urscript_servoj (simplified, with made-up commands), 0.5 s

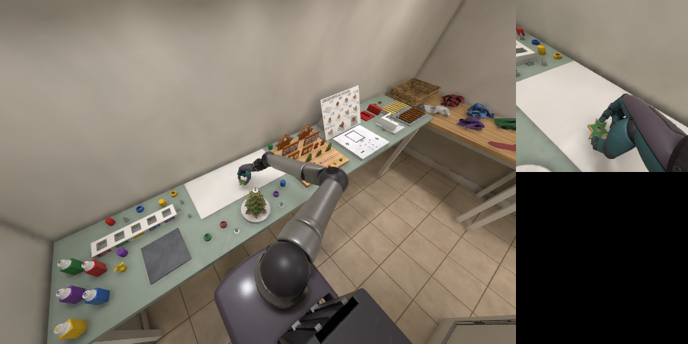R joints 68 95 68 75 -50 37 -26, 595 -168 63, -10 36 -93, 96 26 0, 16, tips 15 24 124, 15 67 126, 6 43 66, -10 41 59, -21 40 53. Torso joints 846. Base. Camera 8 109 889, 55 -36 -76, -55 -84 0
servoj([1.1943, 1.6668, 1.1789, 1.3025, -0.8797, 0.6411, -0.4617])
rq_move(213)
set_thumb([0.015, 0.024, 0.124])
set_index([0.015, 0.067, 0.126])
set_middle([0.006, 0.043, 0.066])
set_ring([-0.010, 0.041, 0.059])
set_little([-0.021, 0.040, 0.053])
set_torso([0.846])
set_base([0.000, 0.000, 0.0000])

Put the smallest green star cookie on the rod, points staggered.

servoj([1.3893, 1.3542, 1.2017, 1.6830, -0.8788, 0.5443, -0.1494])
rq_move(251)
set_thumb([0.016, 0.032, 0.123])
set_index([0.016, 0.060, 0.124])
set_middle([0.006, 0.044, 0.066])
set_ring([-0.010, 0.042, 0.058])
set_little([-0.021, 0.041, 0.052])
set_torso([0.847])
